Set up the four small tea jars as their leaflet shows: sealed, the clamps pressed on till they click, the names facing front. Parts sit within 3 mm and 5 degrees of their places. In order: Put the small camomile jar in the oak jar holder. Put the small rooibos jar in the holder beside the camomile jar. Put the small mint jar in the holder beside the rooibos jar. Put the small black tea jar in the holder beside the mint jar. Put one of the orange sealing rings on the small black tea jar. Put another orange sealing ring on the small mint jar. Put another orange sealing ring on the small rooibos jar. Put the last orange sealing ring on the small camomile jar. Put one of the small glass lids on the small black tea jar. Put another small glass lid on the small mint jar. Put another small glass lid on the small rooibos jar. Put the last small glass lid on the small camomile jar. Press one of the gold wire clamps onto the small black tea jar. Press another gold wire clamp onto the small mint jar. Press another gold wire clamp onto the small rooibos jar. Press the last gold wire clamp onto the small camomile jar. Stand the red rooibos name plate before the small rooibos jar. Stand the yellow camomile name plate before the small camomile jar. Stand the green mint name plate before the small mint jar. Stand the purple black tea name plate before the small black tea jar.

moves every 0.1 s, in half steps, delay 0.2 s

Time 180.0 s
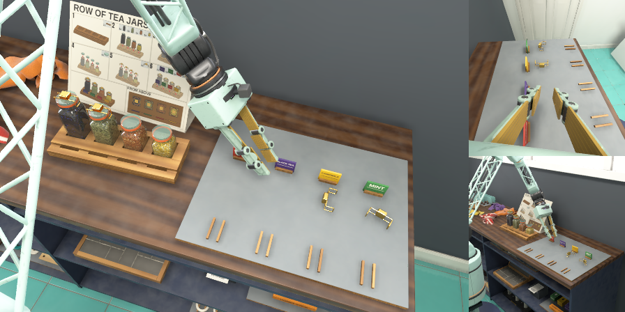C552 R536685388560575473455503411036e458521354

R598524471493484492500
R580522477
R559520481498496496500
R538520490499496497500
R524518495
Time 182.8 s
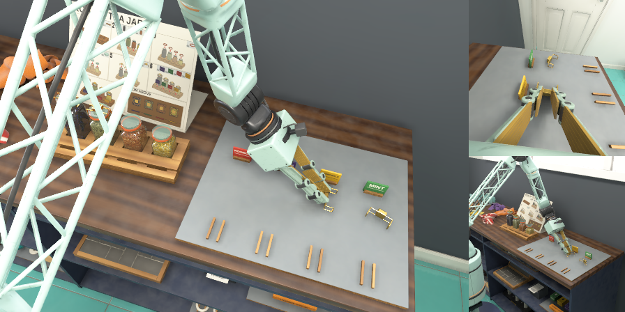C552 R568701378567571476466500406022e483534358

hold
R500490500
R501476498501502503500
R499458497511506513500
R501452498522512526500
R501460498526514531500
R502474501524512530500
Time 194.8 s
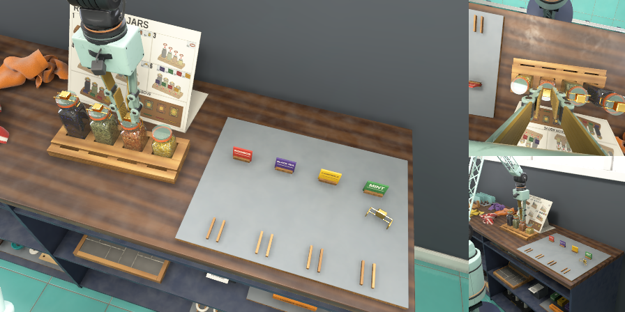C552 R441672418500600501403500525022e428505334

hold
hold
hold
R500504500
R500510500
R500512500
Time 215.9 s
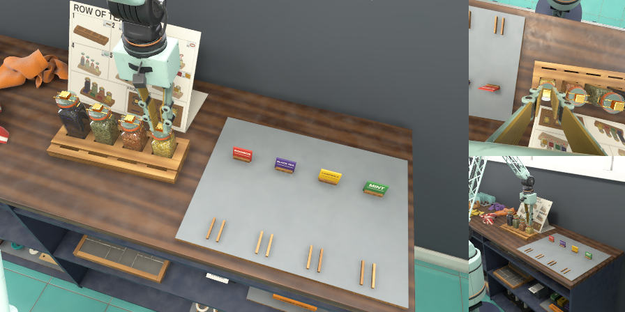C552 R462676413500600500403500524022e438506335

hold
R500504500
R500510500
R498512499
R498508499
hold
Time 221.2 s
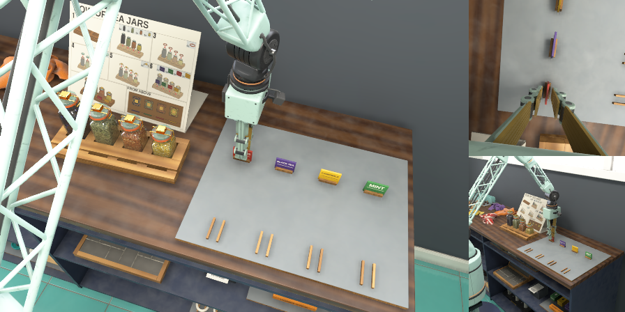C552 R518697410500600500471500404025e473522348

hold
hold
hold
hold
R500488500
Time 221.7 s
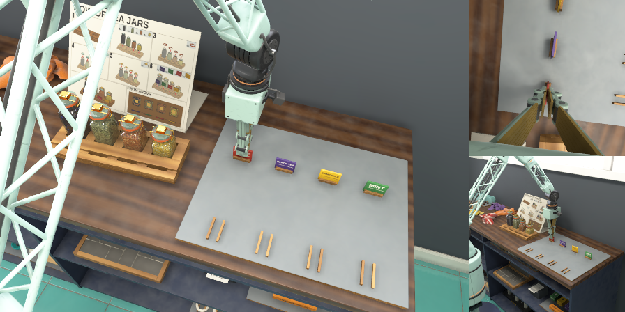C552 R518697410500600500471500404003e473523348

R498476499
R492456493
R483446486
R459442467499498502500
R438454451
R418470441500498504500
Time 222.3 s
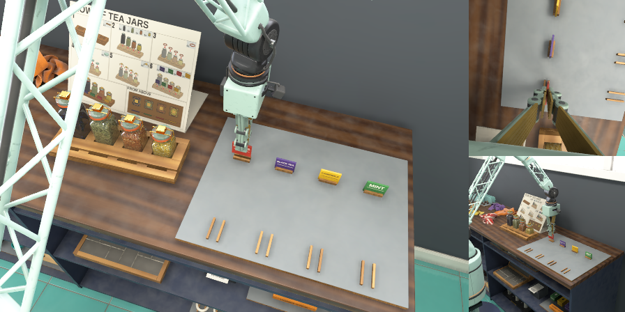C552 R515687408500600501471501404003e467516340

R406482443
R397494450499498506500
R391498456498496508500
R389502468499496509500
R386504481498498511500
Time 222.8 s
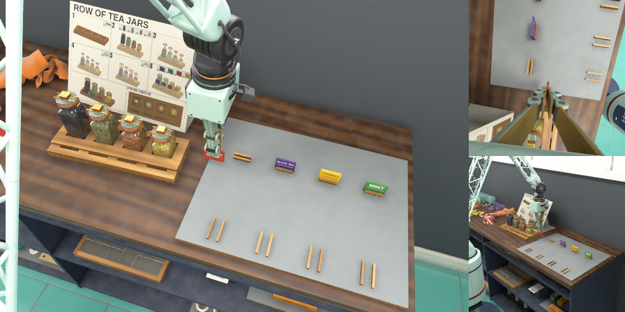C552 R492682395500600502473502404003e452506328

R384504493499498509500
R384504505499498509500
R383504518501498510500
R386506529501498510500
R392508535499496509500
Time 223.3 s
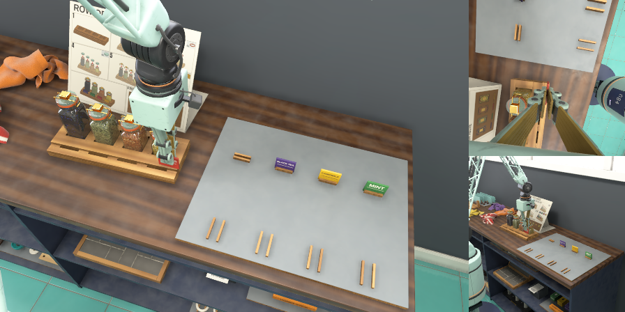C552 R463682392496600502474501403003e439503325

R404512539
R426520536
R449526528502500508500
R473528515
R490524506
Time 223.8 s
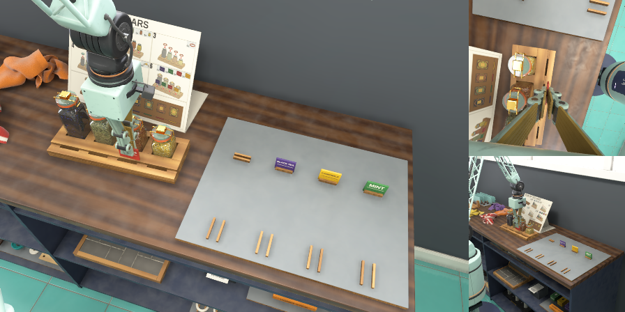C552 R439685400494600501476499403003e431505334

R499514502
R502506501
hold
hold
hold
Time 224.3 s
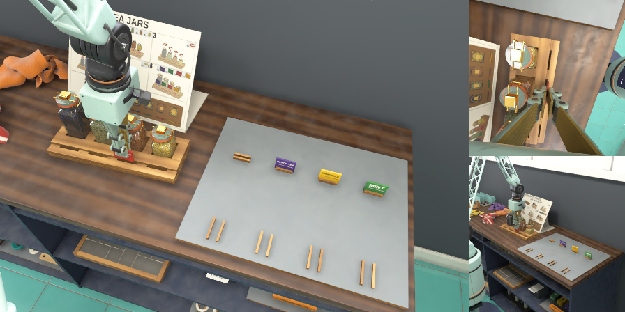C552 R437689401491600502476500403003e432506337

R501508503
R502516504
R503516506
R502508508
R501506505
R501510503
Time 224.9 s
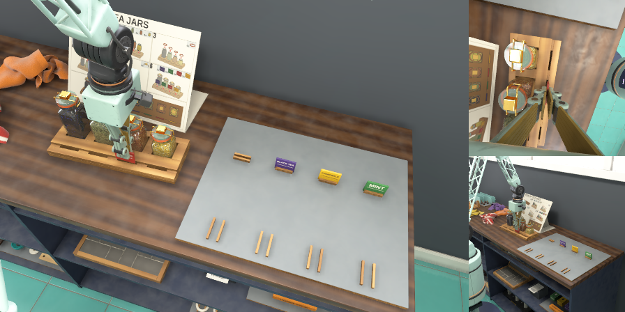C552 R438692402491600502476500403003e432508340

R504508500
R504506500501500498500
R502506501498500492500
R496508502497500485500
R496506502498500487500
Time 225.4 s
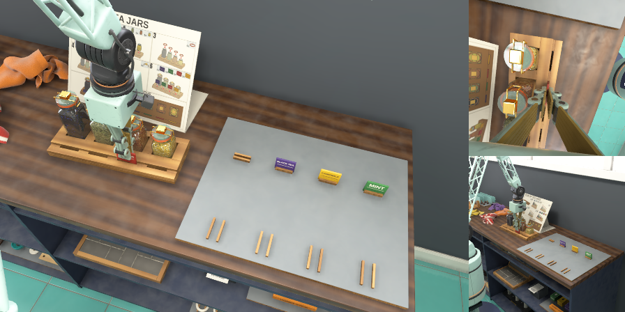C552 R438694403492600502476500403003e432509341

hold
R499500502502500501500
hold
hold
hold
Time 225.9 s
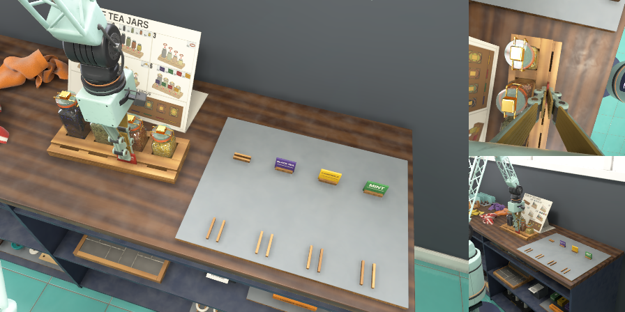C552 R437695403498600500476500403003e429509342

R499506502498500499500
R499510502499500497500
R500512500
R500506500
hold
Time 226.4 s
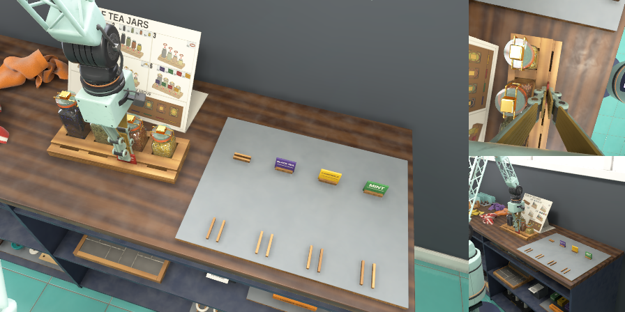C552 R437696403500600499476499403003e429510344

R500500500499500502510
R500500500500500500507
hold
hold
hold
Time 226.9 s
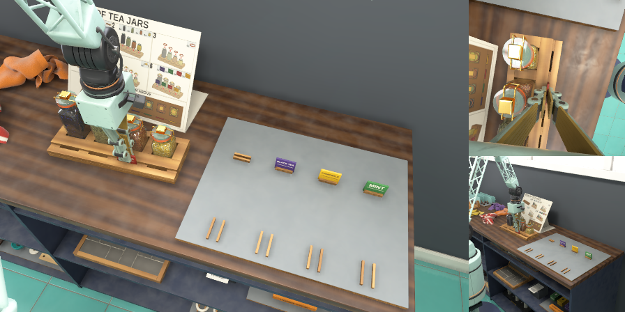C552 R437696403500600500476500403012e429510344

hold
hold
hold
hold
hold
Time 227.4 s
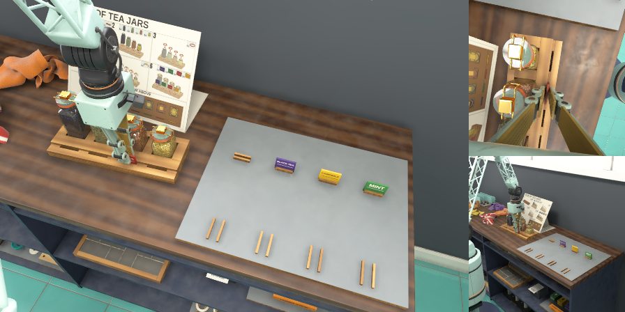C552 R437696403500600500476500403013e429510344

hold
hold
hold
hold
R500490500
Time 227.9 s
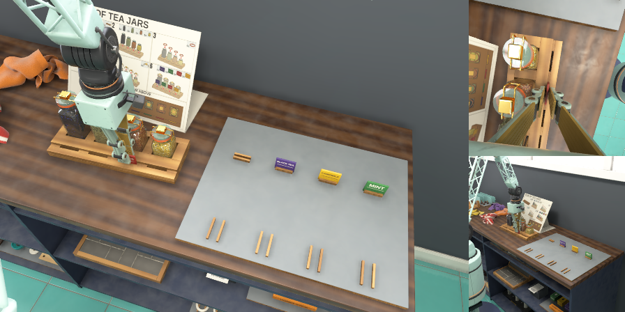C552 R437696403500600500476500403013e429510344

R500478500
R504462498
R513456494
R535462483
R560476472
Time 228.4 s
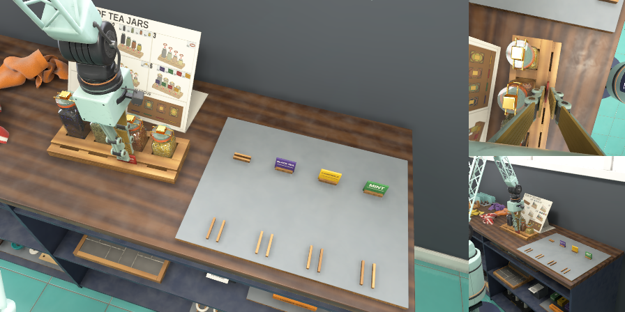C552 R438691403500600501476501403013e428506337

R585490461
R599494456498502499513
R606498457498502499500
R608500461
R611498464498502496500
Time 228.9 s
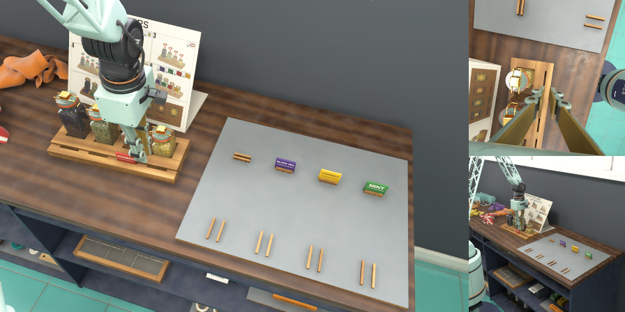C552 R457686394499600501476501403013e439504329

R613498468
R614498471
R614500474499502495500
R615500481
R616500484497502494500
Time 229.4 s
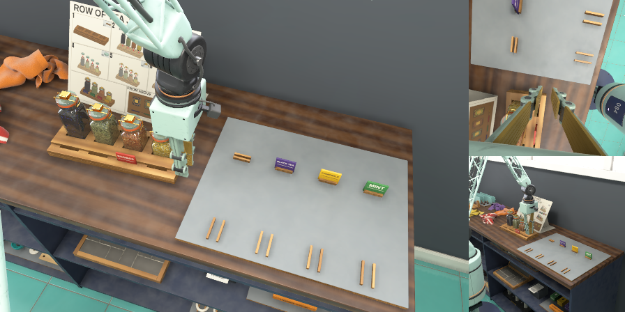C552 R485685386497600501475500403026e453505325

R617500489
R616500491
R618500496499502495500
R616500500
R617500505
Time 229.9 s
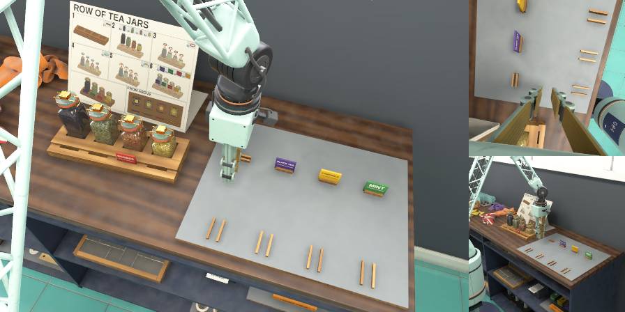C552 R515685382498600500474500404026e468510326

R615498509499502495500
R617500514
R616500519
R617500521500502496500
R615500525
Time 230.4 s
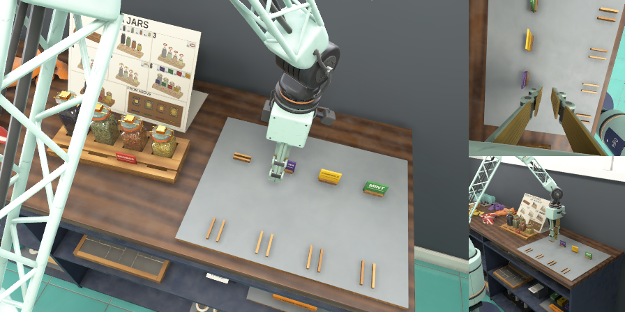C552 R544684384498600500472499404026e485518329

R610502526
R600504527
R581506524
R558512520
R531518511
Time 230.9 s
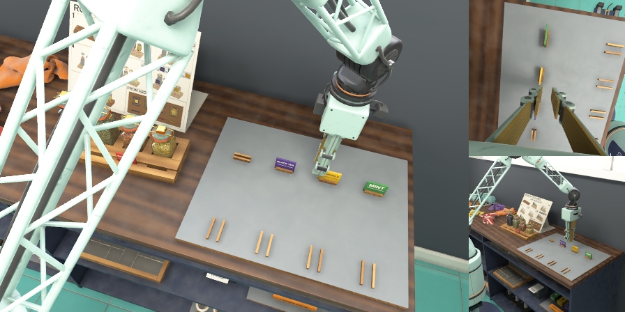C552 R571684390498600500471499404026e500529333

R512522507
R501516503
hold
hold
hold
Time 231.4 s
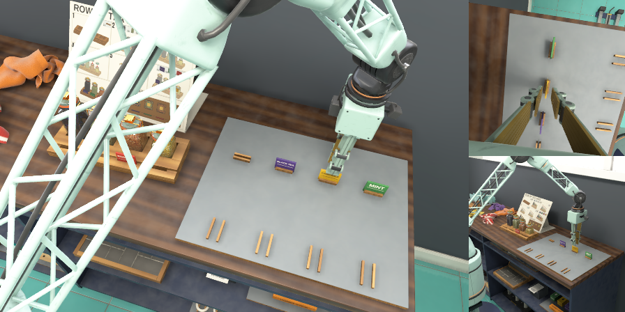C552 R577688392499600500471500404026e503532335

R500502500
hold
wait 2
R503508499
R504518500
R504534500
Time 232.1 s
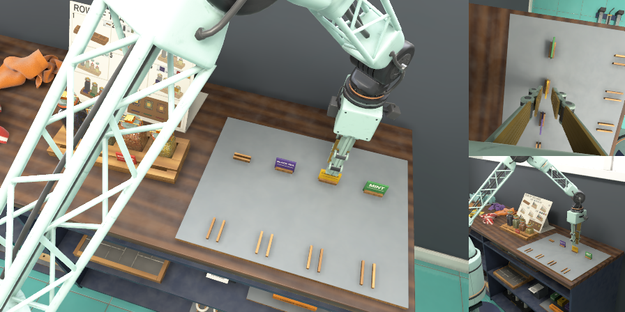C552 R577688392500600500471500404026e503532335

R502540501
R500536500
R500522500
R500510500
hold
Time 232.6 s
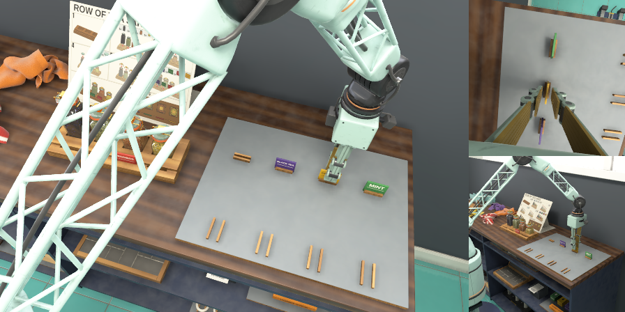C552 R578697392500600500471500404026e506535338

hold
R500500500500500500474
hold
hold
hold
hold
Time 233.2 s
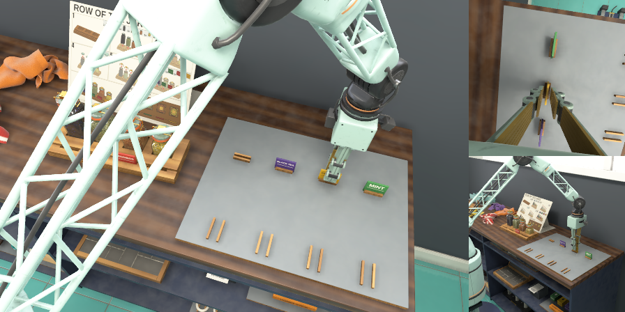C552 R578697392500600500471500404006e506536338

hold
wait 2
R500488500
R498476499
R492456498
R480446495
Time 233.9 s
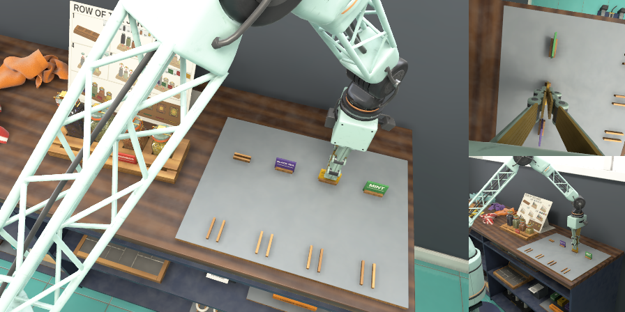C552 R578696392500600500471500404003e505534337

R454442492
R428450489
R405468485498498503500
R393480482
R388494486499498506500
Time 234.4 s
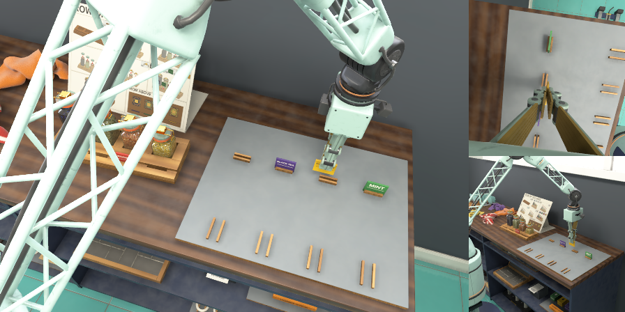C552 R567683390501600501471501404003e492523331

R387498488500498507500
R387502492
R387502492499498509500
R385502496
R385504499499498509500
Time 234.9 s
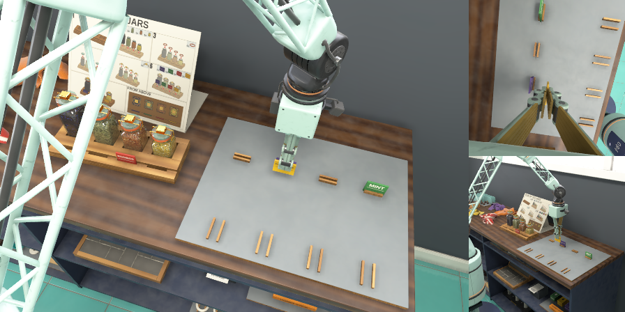C552 R538682387500600501473501404003e476513327

R385502503
R386504506500498507500
R385502508500498507500
R387504511500498507500
R388502514501498510500
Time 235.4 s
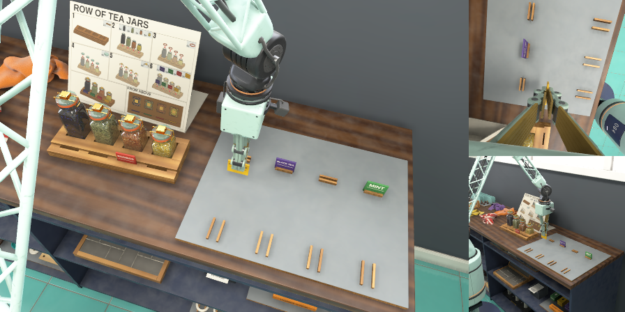C552 R505682387497600501475500403003e461508326

R386502517
R387504520
R388504523500500507500
R394506524
R403510525502498508500
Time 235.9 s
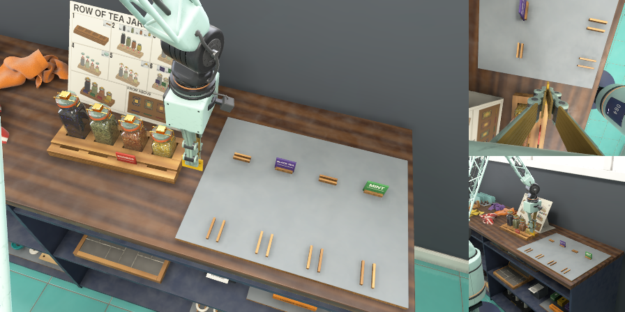C552 R479683391495600501475500403003e447505327

R424518521
R448526514
R474528508
R491524504
R499514502
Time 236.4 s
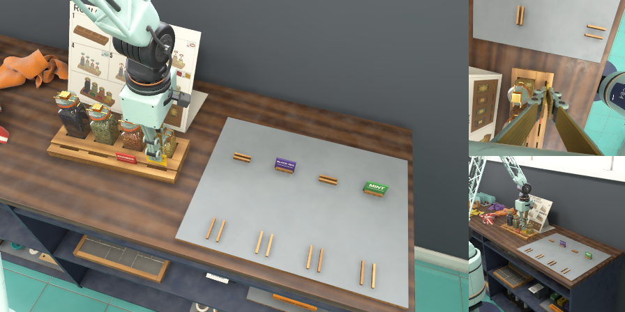C552 R459687396493600502476500403003e442506332

hold
hold
hold
hold
R502508501
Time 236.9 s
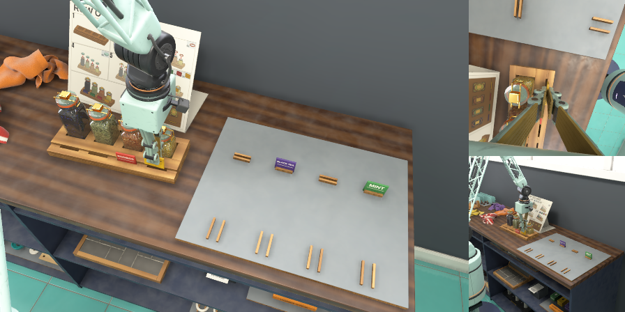C552 R459689396491600502476500403003e443507334

R502516504
R503516506
R502510508
R501508505
R501510503
R504506500
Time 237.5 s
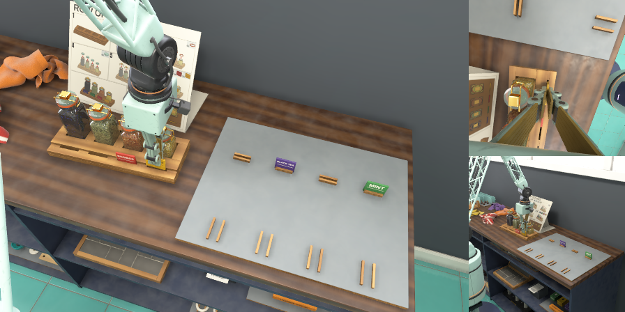C552 R459692397491600502476500403003e444508338

R505504499501500498500
R503506499498500492500
R496506502497500485500
R496506502498500487500
R497504501500500496500
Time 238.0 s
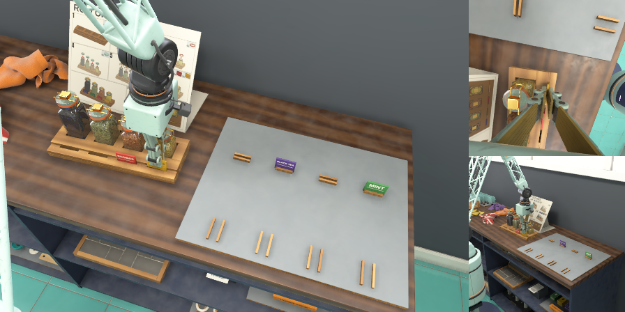C552 R459694397495600501476500403003e442509339

R499502502
hold
hold
R500506500501500498500
R497510501
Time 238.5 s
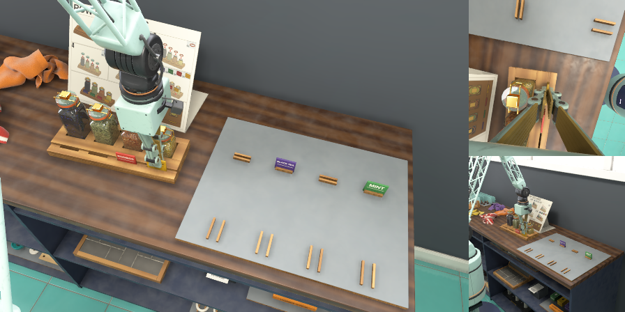C552 R459695398499600500476499403003e441509340

R497510501
R500506500498500499500
hold
R500500500500500500510
R500500500500500500507
